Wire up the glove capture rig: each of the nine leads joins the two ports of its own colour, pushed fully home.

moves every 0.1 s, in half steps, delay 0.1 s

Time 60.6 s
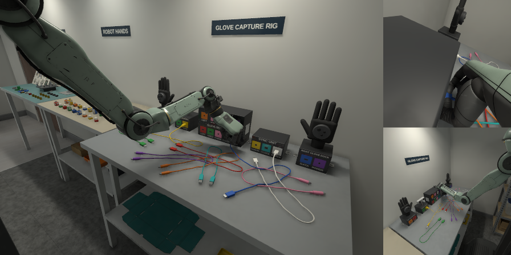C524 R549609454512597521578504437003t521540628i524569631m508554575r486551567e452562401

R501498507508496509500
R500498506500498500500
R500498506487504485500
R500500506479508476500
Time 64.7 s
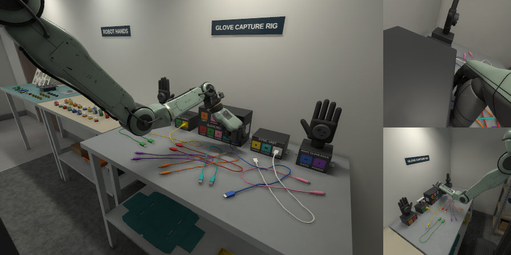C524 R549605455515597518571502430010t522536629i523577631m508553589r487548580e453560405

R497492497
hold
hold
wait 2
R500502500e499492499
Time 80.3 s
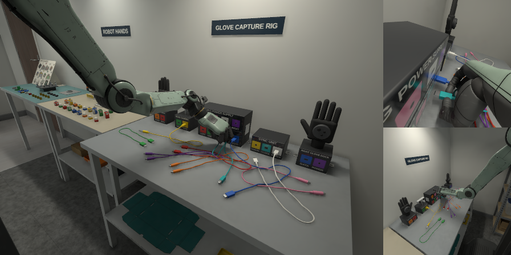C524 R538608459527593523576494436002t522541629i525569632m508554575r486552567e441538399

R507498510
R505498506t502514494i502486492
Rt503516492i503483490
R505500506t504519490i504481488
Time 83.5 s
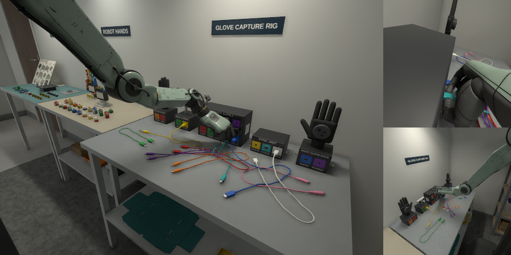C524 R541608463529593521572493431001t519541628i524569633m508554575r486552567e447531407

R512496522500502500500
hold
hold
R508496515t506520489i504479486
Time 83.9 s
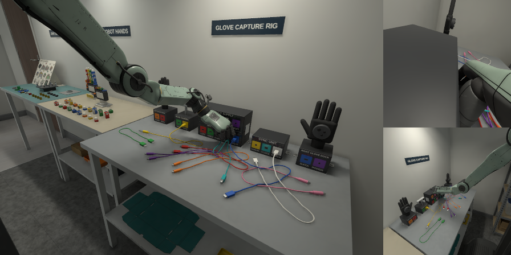C524 R542608464530593520570493429001t517542628i524569633m508554575r486552567e449528410

R506496513t502507497i501492496
R504498507500500500500t500499500i499500500
R500498503i500501500
R497498500t501498500i500501500
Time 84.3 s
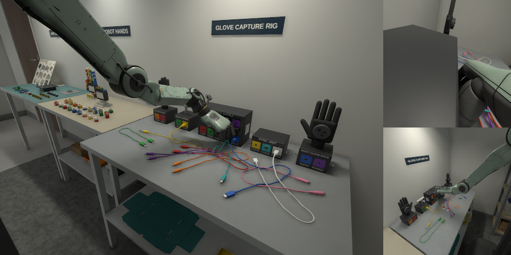C524 R542608464530593520570493428002t517542628i524570633m508554575r486552567e449529410

R497500497i500501499
Rt500497500i500502499
Rt501494500i499507498m500499504r500499504
R499500499t503495501i499507498m500498508r500499506
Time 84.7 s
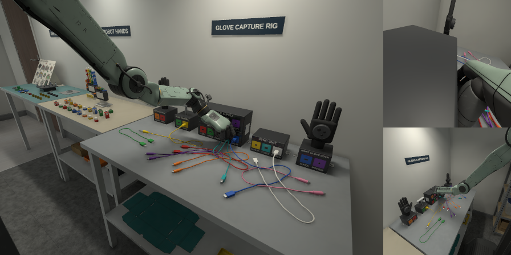C524 R541608464530593520570493429005t518539628i524572633m508554575r486552567e448530409

Rt504498501m500499510r500499506
Rt503501500i500501499m500499509r500499507
R499494499i500498500m500500506r500499506
R496488496t501501500m500500504r500498505
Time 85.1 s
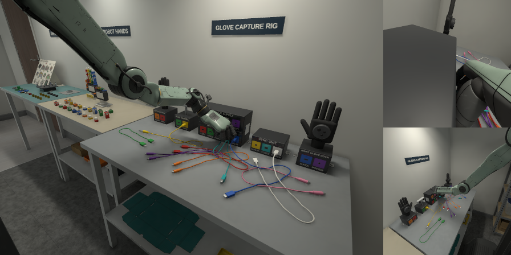C524 R541608464530593520570493429011t521535629i523579631m508552585r486550574e448530409

R495482494i500498500r500499503
R495478491
R495482491
R497486494
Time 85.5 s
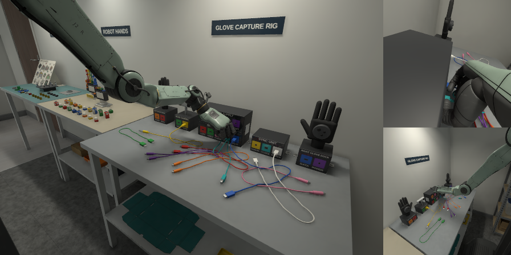C524 R540605462530593520570493429009t522536629i523577631m508552589r487549579e446533406

hold
R500498500
hold
hold
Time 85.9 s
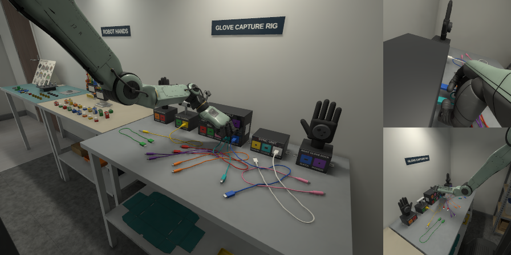C524 R540603462530593520570493429009t522536629i523577631m508552589r486549580e445534405

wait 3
Re497510497
hold
Re496522496
R500496500e496528496
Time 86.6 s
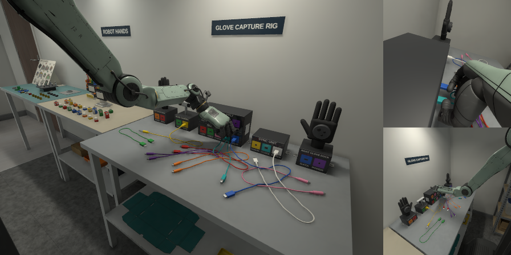C524 R540603462530593520570493429009t522536629i523577631m508552589r486549580e444535405

Re496530496
Re497528497
Re497532497
Re497536497
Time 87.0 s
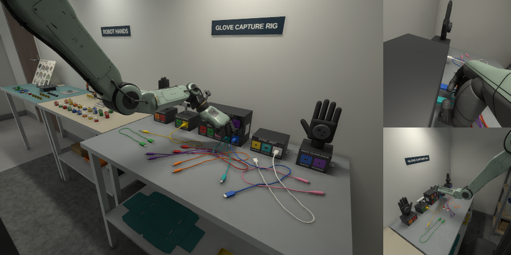C524 R540602462530593520570493429009t522536629i523577631m508552589r486549580e444541404

Re497538497
Re499540499
Re499540499
Re500540500
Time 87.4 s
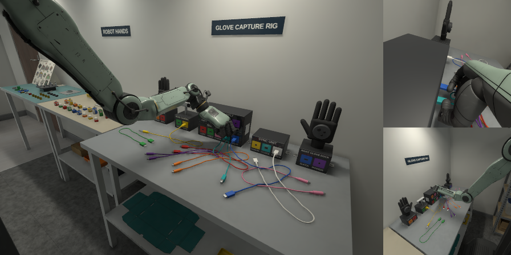C524 R540602462530593520570493429009t522536629i523577631m508552589r486549580e443550403

Re501540501
Re501540501
Re503540503
Re503540503
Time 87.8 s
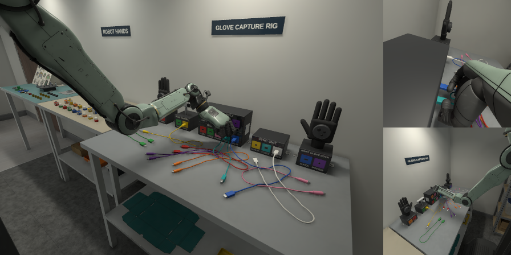C524 R540602462530593520570493429009t522536629i523577631m508552589r486549580e443559403

Re504538504
Re504536504
Re504536504
Re505536506
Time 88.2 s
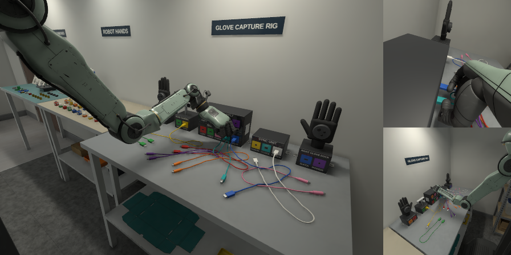C524 R540602462530593520570493429009t522536629i523577631m508552589r486549580e444567404

Re505536506
Re507534507
Re507534507
Re507534507
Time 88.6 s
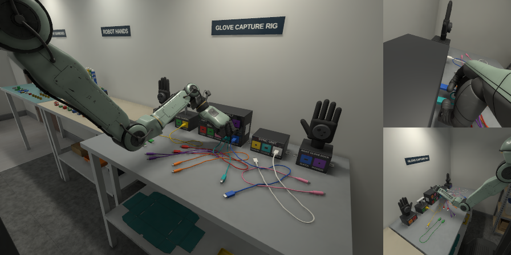C524 R540602462530593520570493429009t522536629i523577631m508552589r486549580e445575405

Re507534507
Re507528507
Re505522506
R500502500e504518504
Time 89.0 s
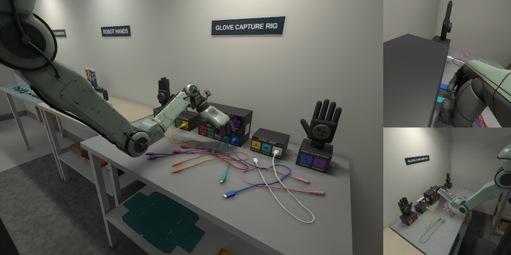C524 R540602462530593520570493429009t522536629i523577631m508552589r486549580e447582407

Re504516504
Re503514503
hold
Re501508501
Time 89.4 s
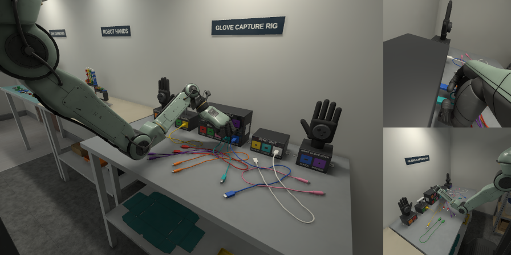C524 R540603462530593520570493429009t522536629i523577631m508552589r486549580e447586408

hold
hold
hold
hold
R506498489501504501500
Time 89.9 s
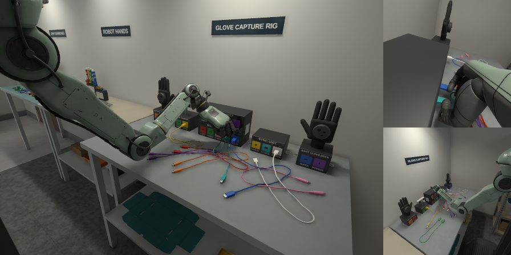C524 R540602462530593520570493429009t522536629i523577631m508552589r486549580e448587409

R517492474503508500500
R531484453503512500500
R543476434504518502500
R555472418504522502500
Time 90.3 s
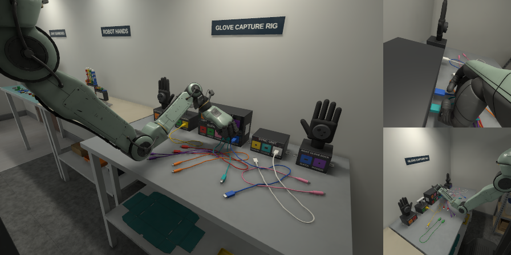C524 R544601456531593520566495425009t522536629i523577631m508552589r486549580e450586407

R565474404503526500500
R568480399504528499500
R568488399506528500500
R568496396506528500500
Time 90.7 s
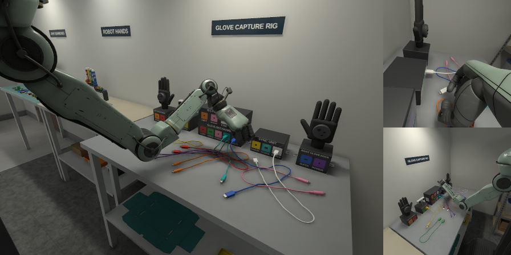C524 R557595436534593518550498414009t522536629i523577631m508552589r486549580e459584402

R569498397504528499500
R569502397503528497500
R569502397503528497500
R566510397504528499500
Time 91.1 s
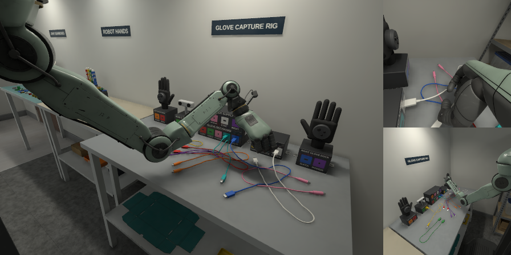C524 R573595413537592514531502405009t522536629i523577631m508552589r486549580e470579395

R566518400504528499500
R563530406504526496500
R557536414504524496500
R546538432503520497500
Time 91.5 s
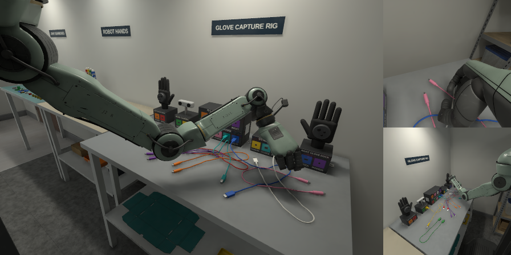C524 R588599390540591509510505401009t522536629i523577631m508552589r486549580e480573388

R535534449500514497500
R520528471499508499500
R509518489
R501508499
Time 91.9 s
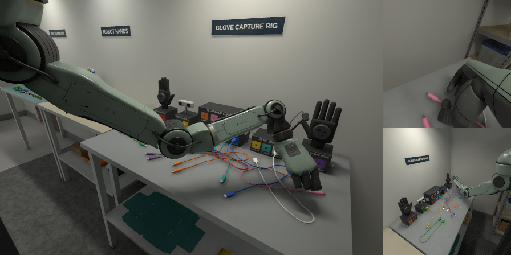C524 R596606378542591506499507400009t522536629i523577631m508552589r486549580e486567383

hold
hold
hold
R506508500501502499500t500499500i500501500
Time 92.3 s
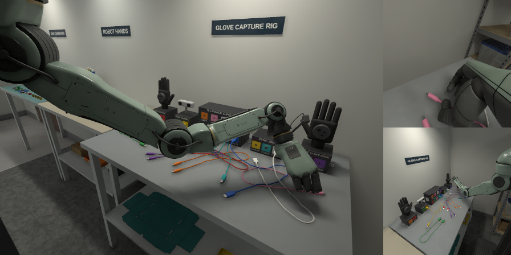C524 R596607378542591505499506400009t522536629i523577631m508552589r486549580e486567383

R513518502
R514524504500502500500
R514526504
R507524502
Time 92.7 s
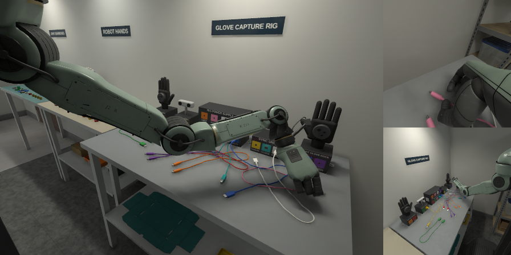C524 R599611378543590505497507400011t522535629i523578631m508552589r486549580e488565383

R503518500
R501516499
R504514499
R509510498
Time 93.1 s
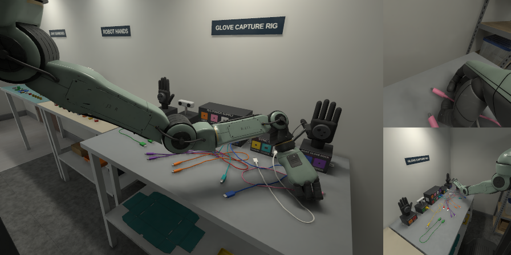C524 R600616378543590505497507400011t522535629i523578631m508552589r486549580e489563384

R514504498
R519502497
R519502497
R514502498
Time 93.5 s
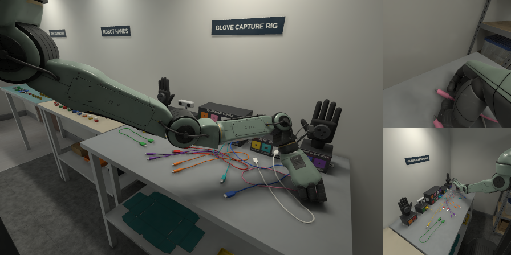C524 R603617378543590505497507400010t522535629i524577630m508552589r486549580e492559384

R510502499
R504502499
hold
hold
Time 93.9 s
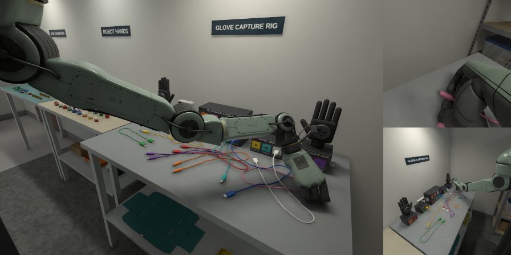C524 R605617377543590505497507400010t522535629i524577630m508552589r486549580e495555384

Rt500502500i500499501
Rt500505500i500496501
hold
Ri500495500
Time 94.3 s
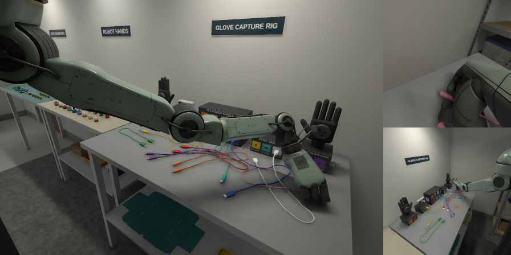C524 R605616377543590505497507400006t522538629i524575631m508552589r486549580e495555384

R501504501i501495500
Ri501495500
Rt500502500i500495500
Rt500503500i500495500
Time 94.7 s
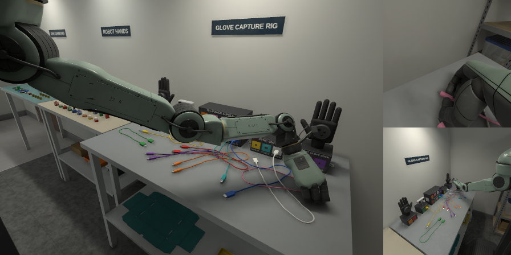C524 R605617377543590505497507400002t522540629i525570631m508552589r486549580e495554384

Rt500500499i499500500
R500502503t501504497i501496497m500500499r500500499
Rt502509495i502492495m500500496r500500496
Rt502513494i503488494
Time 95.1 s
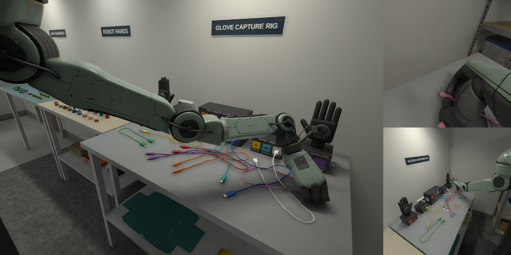C524 R605617377543590505497507400000t522542628i525568630m508552589r486549579e495554384

Rt501510496i501491496m500500496r500500496
Rt501506498i500494497m500500496r500500497
Rt500504499i499495498m500500496r500500497
Rt501504499m500500496r500501497
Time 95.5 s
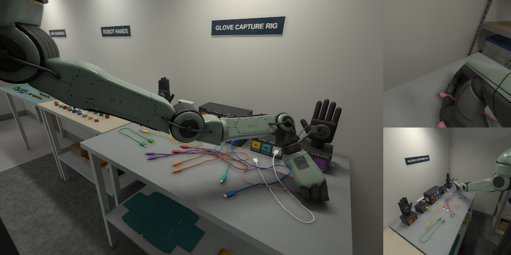C524 R605617377543590505498507400000t522543628i525567630m508553583r487549574e495554384

Rt501504498m500500496r500501497
R500500500t501506498i501494497m500500496r500501497
R500494500t502508497i502493496m500500497r500501497
R496484501i502492496m500501497r500501497
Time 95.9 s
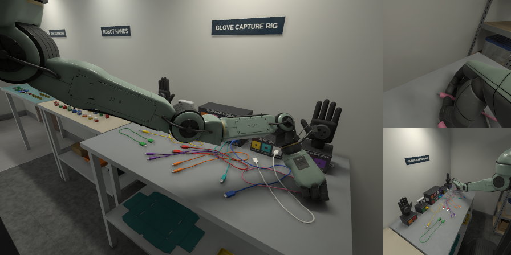C524 R605617377543590505497507400000t522543628i525567630m508553578r486550570e495554384

R485468511500496500500t502509496i502491495r500501498
R476456521497494500500r500501498
R467452532497492500500t502510495i501490494r500501499
R461450540497488500500t502512494i502488493
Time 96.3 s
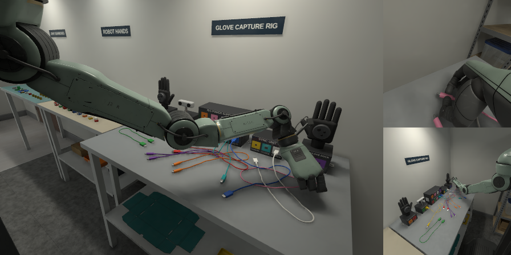C524 R601609381543590506501506400000t522543628i526567631m508554576r486551567e491561384

R455450546496486501500t502514493i502486492
R445450555494484500500t502516492i502484490
R435450569494480500500t503518491i500483489
R424458579494478500500t504520489i500482488
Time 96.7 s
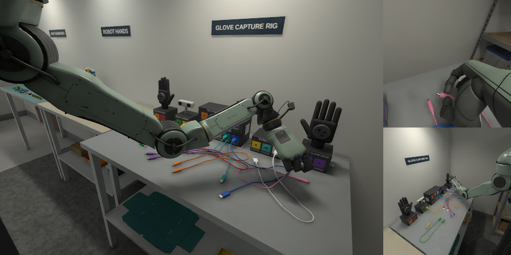C524 R590598392542590508512503401000t521543629i528566631m508554576r486552567e482570388

R415468587493474498500
R408482596493472498500
R405492598493472498500t504519489
R405498601493470498500
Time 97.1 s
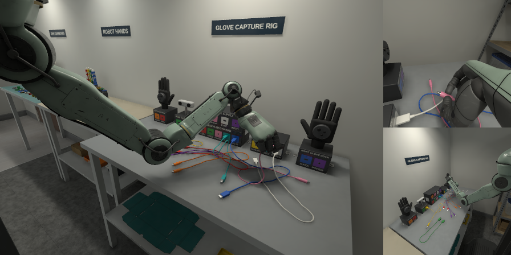C524 R571592412542590512532498405000t522544628i525567631m508554576r486552567e469581394

R405502601493470498500
R404506600492472497500
R404512600492472497500
R408522598495470497500
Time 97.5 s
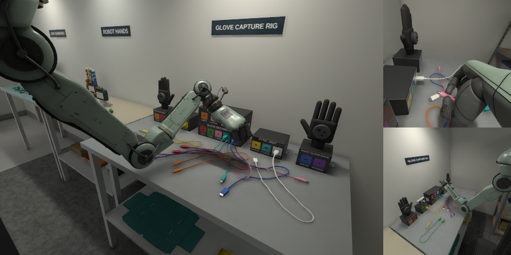C524 R550592433541590515551491415000t522544628i525567631m508554576r486552567e453589399

R411534596496470496500
R422542589496474496500
R435546580497478497500
R455546564499484499500
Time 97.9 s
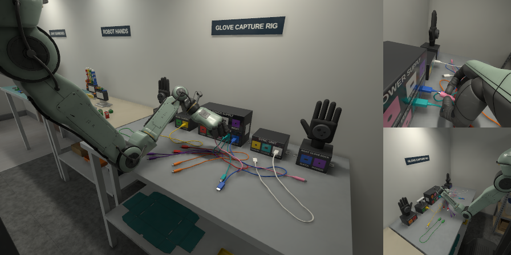C524 R531600454541589520567485427000t522544628i525567631m508554576r486552567e439594401

R476540545500490500500t503517491i503483488
R493528528500494500500t504518490i504482487
R501518516t503517491i503483488
R503510506t503513494i502486491m500501499r500501499
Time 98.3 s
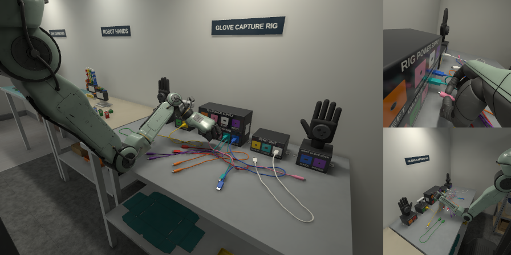C524 R527608463540589522572484432000t522544628i525567631m508554576r486552567e435595402

Rt502508496i502490494m500501498
Rm500501499
R500500500
Rm500500501r500499501
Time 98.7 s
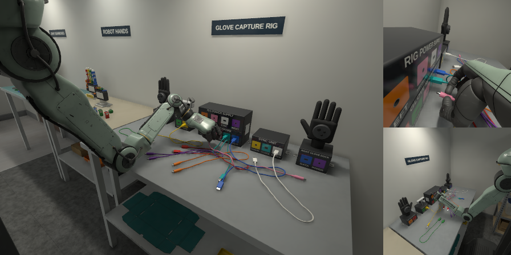C524 R527609463540589522572484432000t522543629i525567631m508555575r486553566e435595402

hold
R503500503499498501500
R507500507499496501500
R512500513497494503500
